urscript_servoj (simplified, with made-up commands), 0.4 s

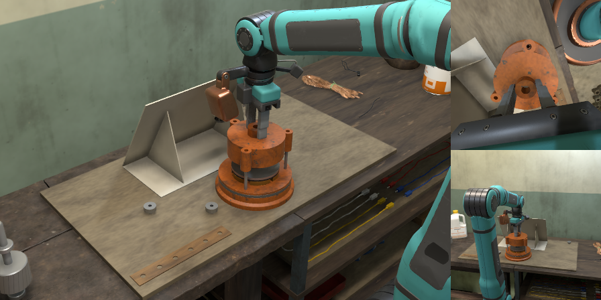R joints 0 -14 122 0 72 -77, 499 2 174, 0 0 -100, -97 23 0, 39. Camera -311 791 841, 64 -55 -54, -65 -76 0
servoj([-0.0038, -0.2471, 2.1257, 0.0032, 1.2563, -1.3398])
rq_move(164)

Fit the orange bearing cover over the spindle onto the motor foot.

servoj([-0.0026, -0.2285, 2.1866, 0.0035, 1.1772, -1.3415])
rq_move(188)
